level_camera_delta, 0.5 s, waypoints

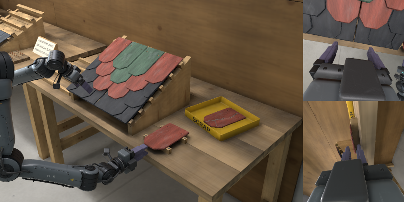R -52 875 1144, 72 0 69, 0 100 0, 22. L -344 711 1434, 40 83 39, 70 0 -71, 94. Base. Camera 902, -1 49 87, 100 2 0

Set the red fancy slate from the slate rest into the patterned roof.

R540500540 L500500500 B500500500
